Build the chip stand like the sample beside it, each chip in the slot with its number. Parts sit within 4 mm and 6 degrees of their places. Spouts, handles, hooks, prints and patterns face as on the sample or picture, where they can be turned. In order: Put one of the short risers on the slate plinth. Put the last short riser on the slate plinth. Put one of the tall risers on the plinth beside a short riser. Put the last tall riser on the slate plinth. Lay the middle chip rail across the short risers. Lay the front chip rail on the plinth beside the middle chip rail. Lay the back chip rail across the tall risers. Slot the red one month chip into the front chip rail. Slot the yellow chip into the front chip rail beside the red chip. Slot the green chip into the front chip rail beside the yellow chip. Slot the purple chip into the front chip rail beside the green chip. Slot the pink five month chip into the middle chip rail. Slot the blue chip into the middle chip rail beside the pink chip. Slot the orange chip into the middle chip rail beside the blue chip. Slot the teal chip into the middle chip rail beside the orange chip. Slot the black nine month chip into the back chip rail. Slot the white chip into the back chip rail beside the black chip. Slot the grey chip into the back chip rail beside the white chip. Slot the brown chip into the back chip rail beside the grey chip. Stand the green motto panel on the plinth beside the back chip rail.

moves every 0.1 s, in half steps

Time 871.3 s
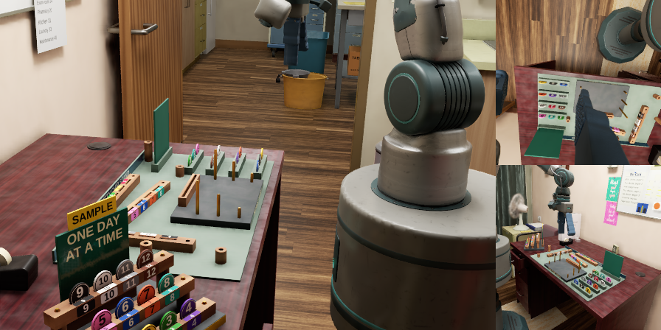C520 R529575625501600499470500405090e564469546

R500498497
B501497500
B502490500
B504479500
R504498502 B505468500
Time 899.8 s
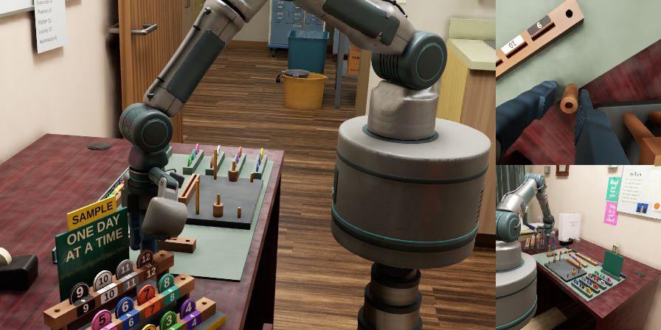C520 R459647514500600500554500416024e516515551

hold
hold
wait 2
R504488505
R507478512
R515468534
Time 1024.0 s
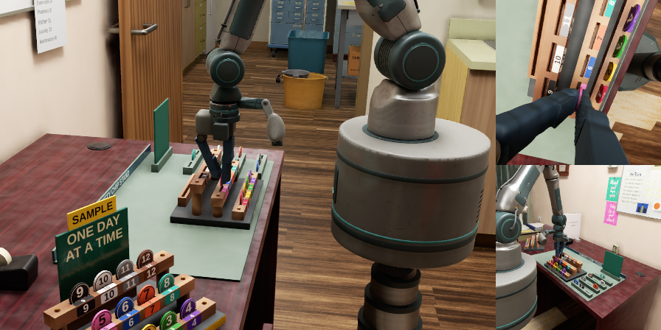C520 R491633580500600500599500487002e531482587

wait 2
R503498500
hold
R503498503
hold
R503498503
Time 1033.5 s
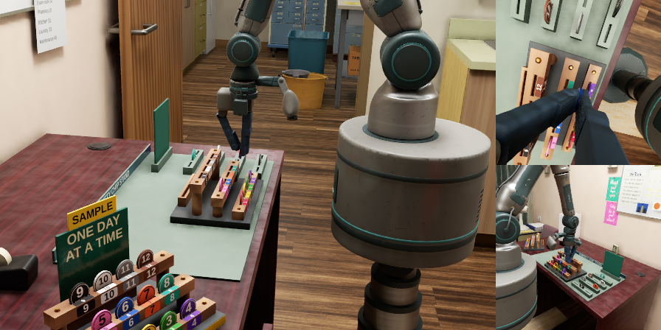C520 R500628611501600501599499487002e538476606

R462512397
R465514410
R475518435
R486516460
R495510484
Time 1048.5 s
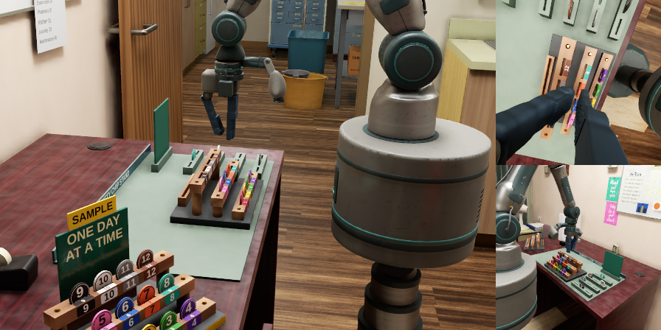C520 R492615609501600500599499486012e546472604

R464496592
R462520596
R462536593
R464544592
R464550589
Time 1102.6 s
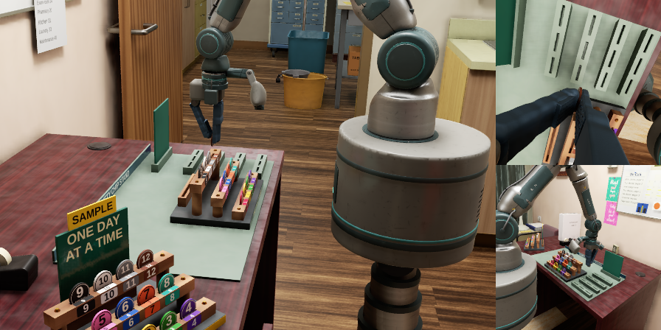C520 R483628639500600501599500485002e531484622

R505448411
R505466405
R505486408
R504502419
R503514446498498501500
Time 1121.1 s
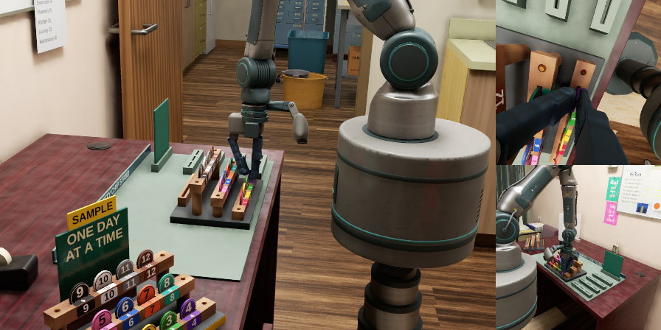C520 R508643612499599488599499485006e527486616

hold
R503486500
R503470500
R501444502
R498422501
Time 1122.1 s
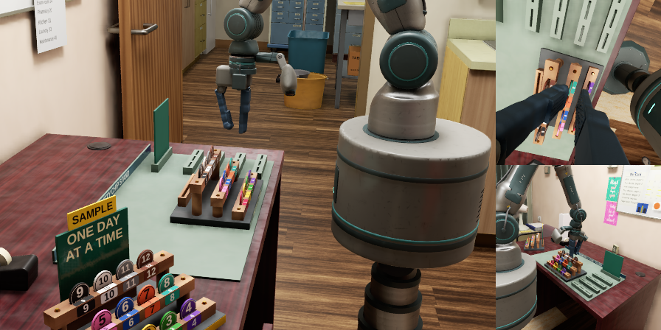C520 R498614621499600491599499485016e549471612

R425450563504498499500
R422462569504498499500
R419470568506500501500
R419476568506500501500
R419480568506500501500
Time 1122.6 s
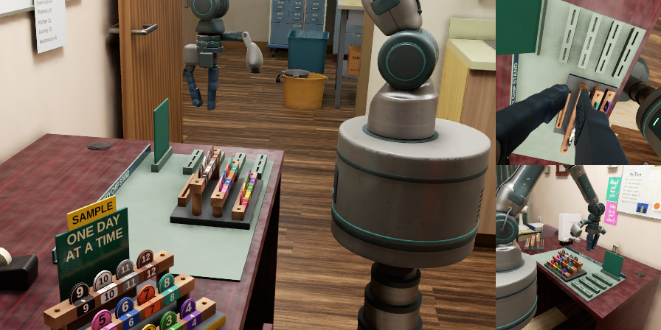C520 R477606638501600495599499486016e543475617

R419486571506500501500
R419490571507500502500
R419494568
R419496568506500501500
R424504565
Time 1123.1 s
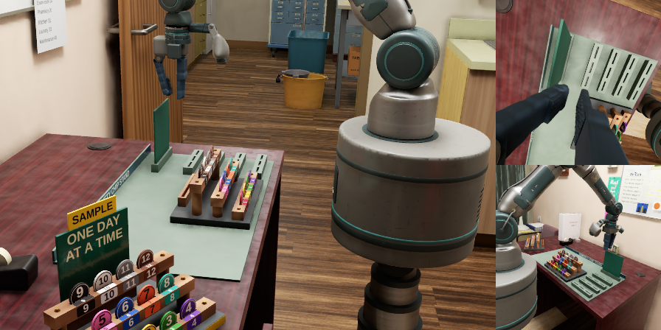C520 R456605657501600499599498486016e531486626

R433512557504500502500
R455516539
R476516522
R492510506
hold
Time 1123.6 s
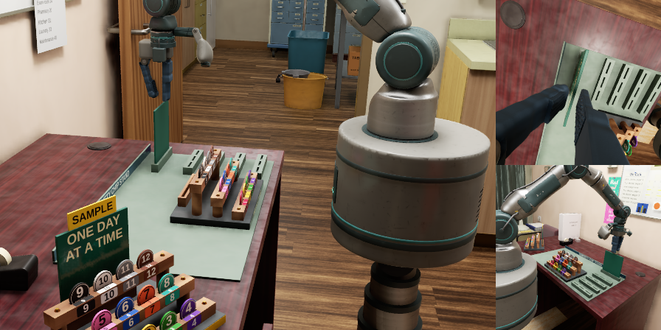C520 R448609664501600500599499486016e523495631

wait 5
R500496497
hold
hold
hold
R500504500
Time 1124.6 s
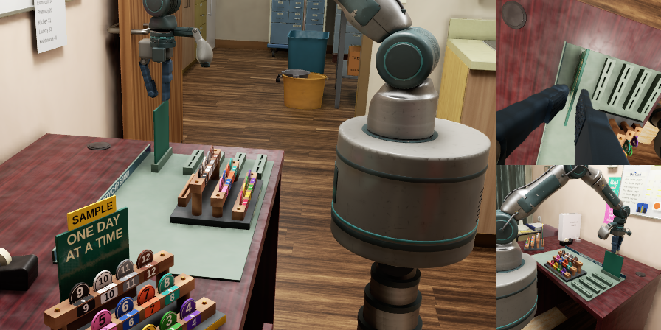C520 R447609664500600500599500486016e523495630

R500514500
R500530500
R500540500
R500548500
R500544500
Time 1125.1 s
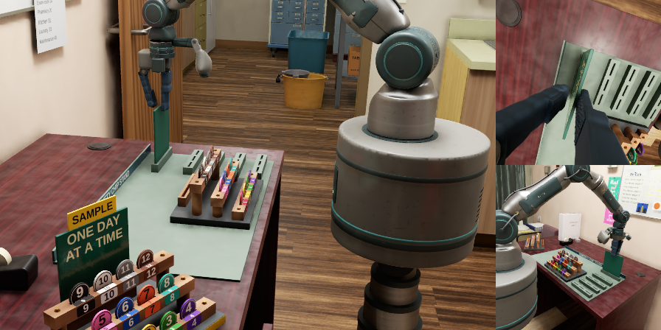C520 R447617664500600500599500486016e520499632

R500536500
R499522498
hold
hold
hold
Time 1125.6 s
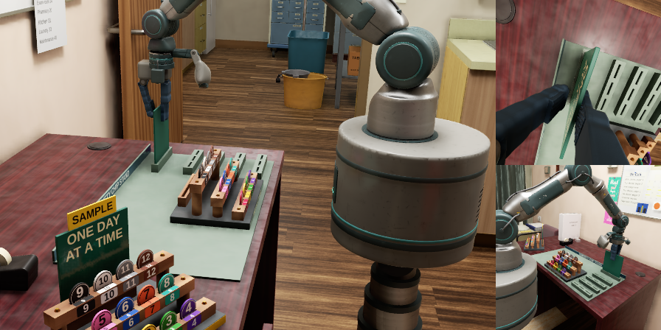C520 R446623664500600500599500486016e518502633

R502498499500500500484
hold
hold
hold
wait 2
R502486499
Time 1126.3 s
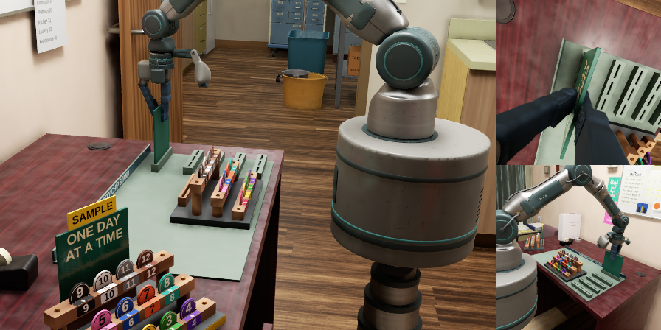C520 R446623664501600500599499486004e518502633

R502474499
R502462499
R503460495500502500500
R507458484500514500500
R512460470500528500500
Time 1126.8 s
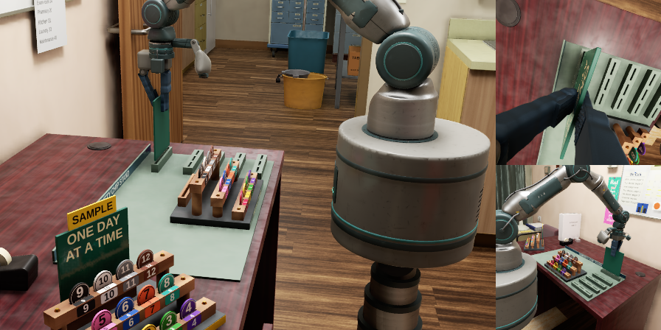C520 R447615663500600500598500483004e520498631

R517468458500546500500
R519476451500558500500
R521484450499564498500
R519488451499566498500
R519492454499566498500
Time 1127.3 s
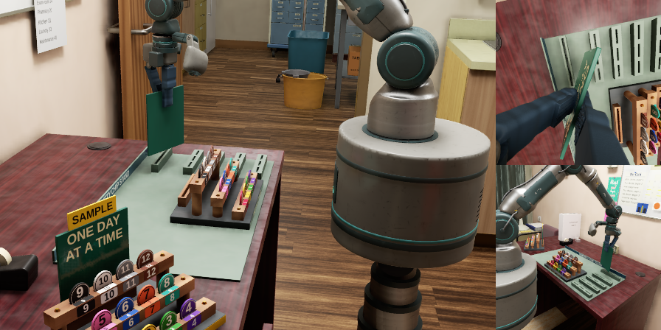C520 R451610652501600500578499438004e525491624

R517492455500566500500
R517492458500566500500
R517494458500568500500
R518496459498568501500
R516496459498566501500
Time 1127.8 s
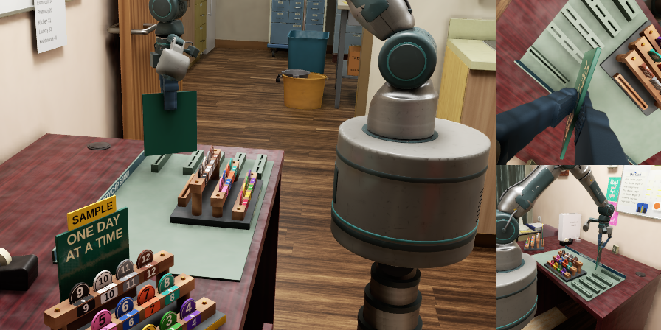C520 R455609641501600500530500405004e528486619

R517496460498566501500
R517496460500566500500
R517496460500566500500
R515496462499566498500
R514496460497566500500
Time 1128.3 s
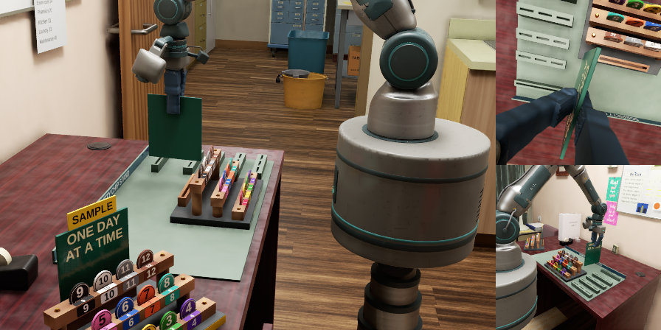C520 R458608631501600500473500404004e530483614

R517498460500568500500
R517498460500568500500
R518498459500566500500
R516498459500566500500
R517498458500566500500
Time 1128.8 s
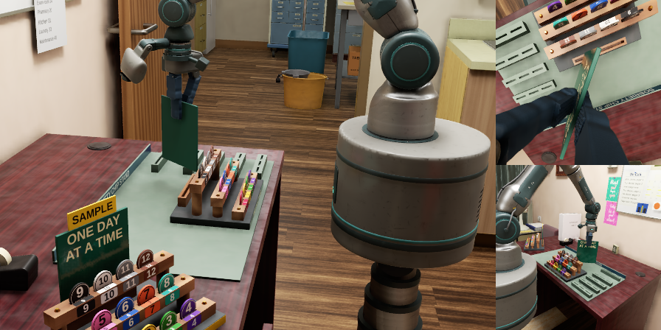C520 R462609621501600500423500436004e533481609

R519498456500566500500
R520500455500566500500
R521500452500566500500
R521502450500566500500
R519502451498560501500
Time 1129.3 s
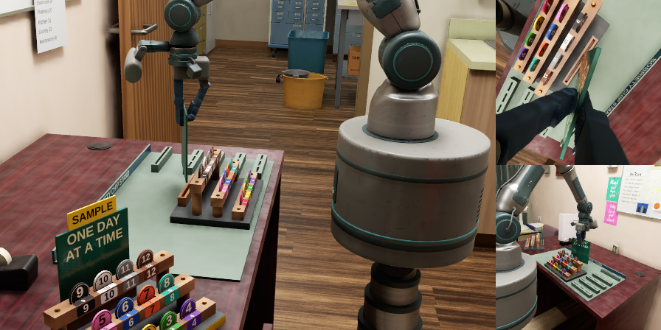C520 R467609609501600500401501489004e535478604

R519504454498552501500
R517506460499532498500
R514510470
R507508484
hold
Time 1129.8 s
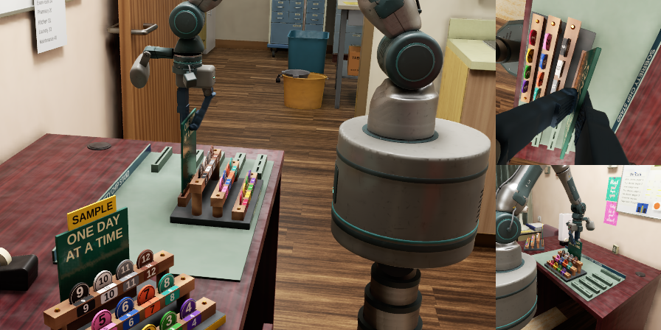C520 R470612600501600500401501513004e536478600

hold
hold
hold
hold
R503496503
hold
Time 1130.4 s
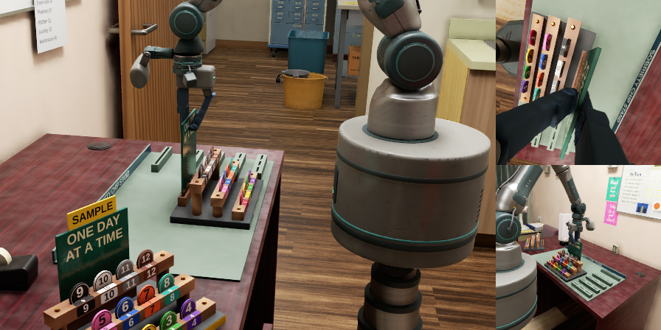C520 R470612600501600500401501513004e536478600

hold
R503498500501502502500
hold
hold
R504498502
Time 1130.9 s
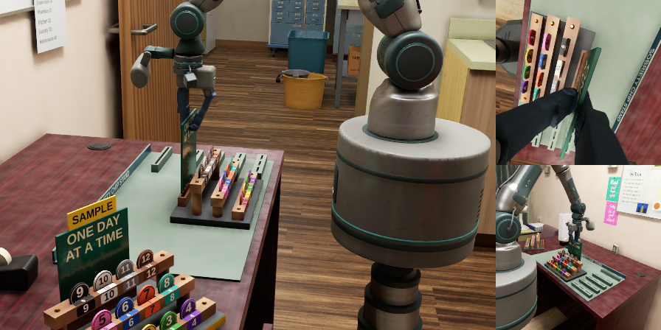C520 R470612600500600500401500514004e536478600

R504504505498500501500
R504508505
R504508505
R503508500
R503508500
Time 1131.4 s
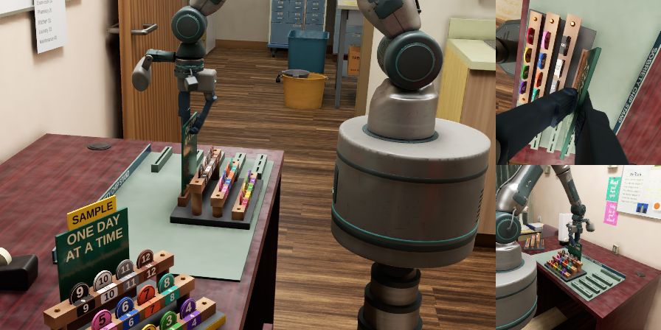C520 R470614601500600500401500514004e535478600

R503508500
R501508502
R501508502
R503508500
R503508500501500502509
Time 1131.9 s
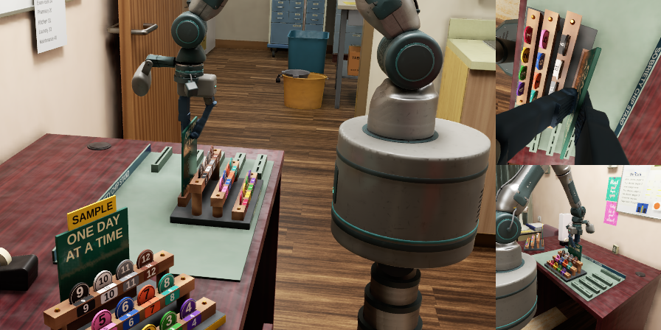C520 R470617601500600500401500514004e533480600

R503508500
R501506502500500500500
R501502502
hold
R503498500
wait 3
R503498500500500500504
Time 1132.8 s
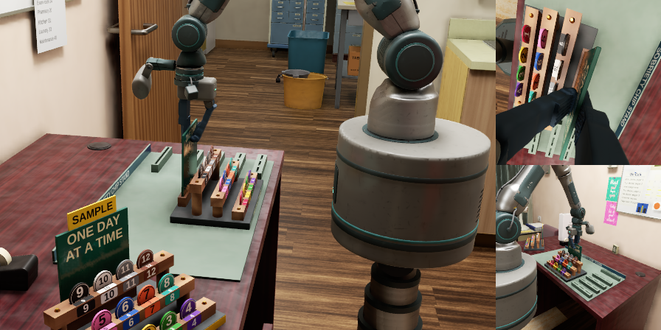C520 R470619601500600500401500514005e532481600

hold
hold
R500496500
R498496501
R498496501
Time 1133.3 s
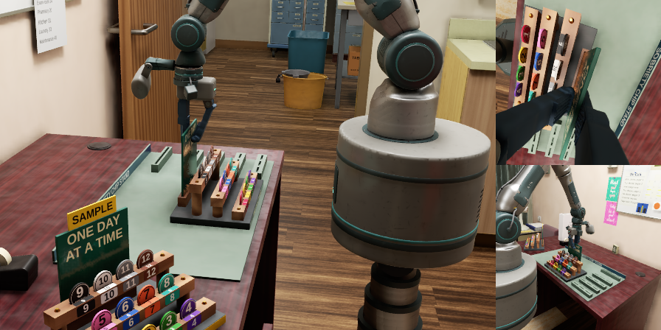C520 R470619601500600500401500514008e532481600

R501492502
R503484500
R503474500
R503464500
R501454502
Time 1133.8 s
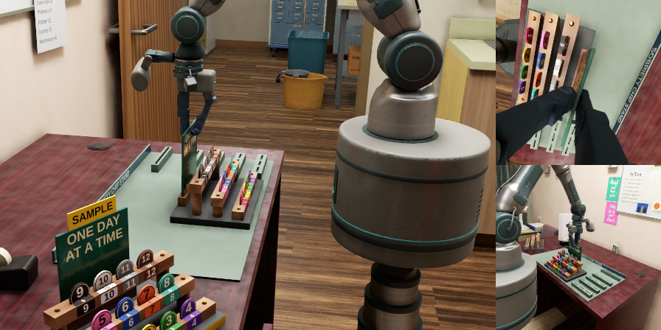C520 R470613601500600500401500514008e535479600

R503448500
R503454500
R503474500
hold
hold
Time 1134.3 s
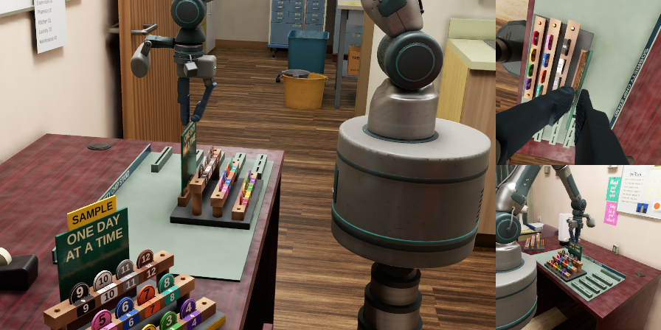C520 R470606601500600500401500514008e539476600

hold
hold
hold
R503486500
R504472499500500500540
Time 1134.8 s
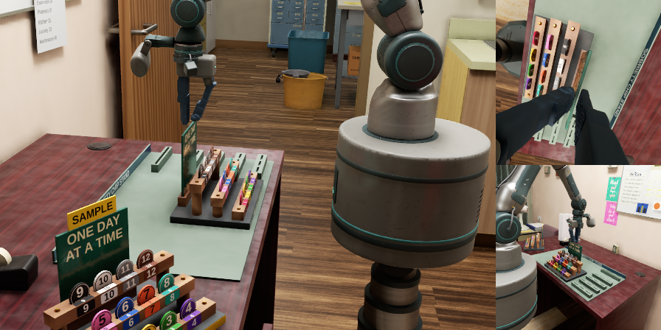C520 R470605601500600500401500514008e540475600

R515456493500500500540
R529444484500500500540
R542428476500500500540
R550416472500500500534
R550418472
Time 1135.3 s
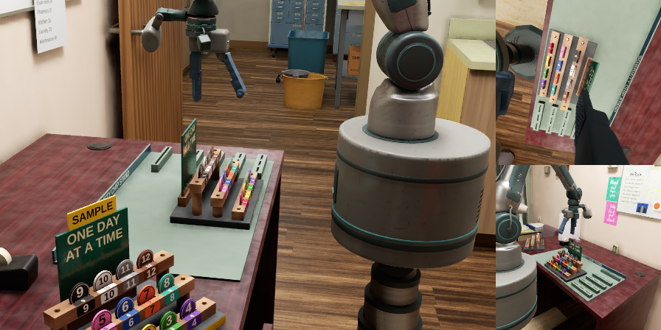C520 R478588596499600500401499514084e554468598

R545432476499498498500
R532460482
R520484489
R512498496
hold
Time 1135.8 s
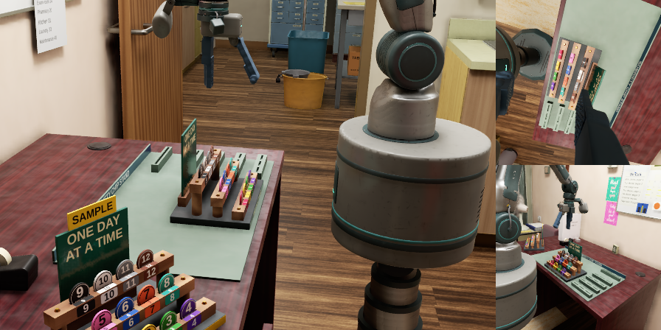C520 R484582592500600500401500513084e564465597

hold
hold
hold
hold
hold
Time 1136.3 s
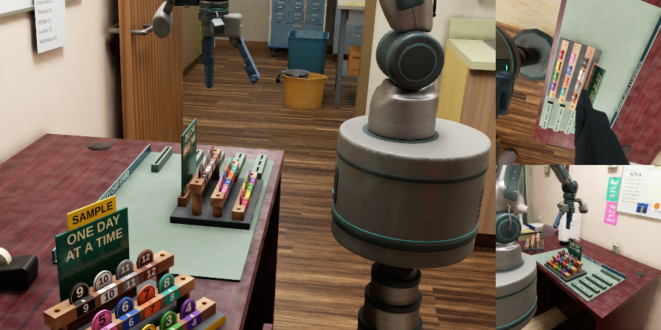C520 R484582592500600500401500513084e564465597

hold
hold
hold
hold
hold
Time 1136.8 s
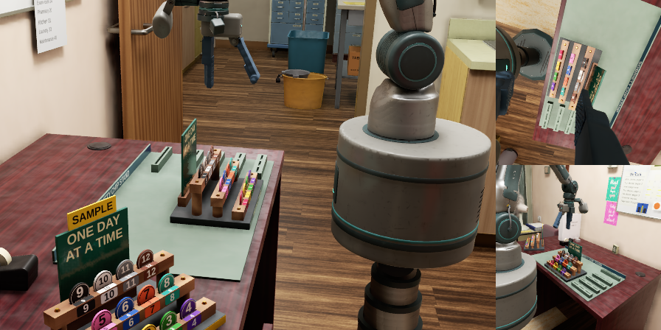C520 R484582592500600500401500513084e564465597

done
